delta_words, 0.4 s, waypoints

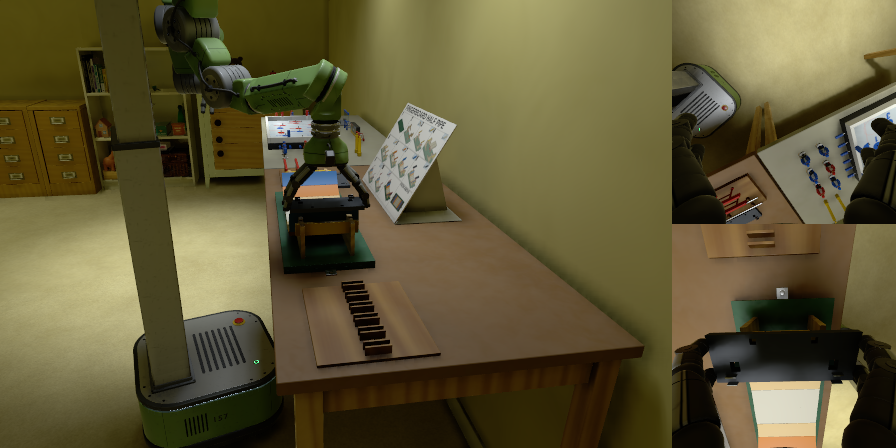R -21 345 970, 0 100 0, -99 0 -15, 126, tips 19 -86 139, 18 86 139, -18 86 139, -18 -86 138. L -444 261 1857, 1 98 17, 28 -17 94, 126, tips 19 96 131, 18 -96 132, -18 -96 133, -18 96 133. Base. Camera 1259, 0 37 93, 100 0 0

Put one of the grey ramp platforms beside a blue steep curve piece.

R right 5 up 10 away 4 tipaway 0t500510505i500487506m500491504r500508504 L right 1 near 1t500500500i500500500m500500500r500500500 B500500500
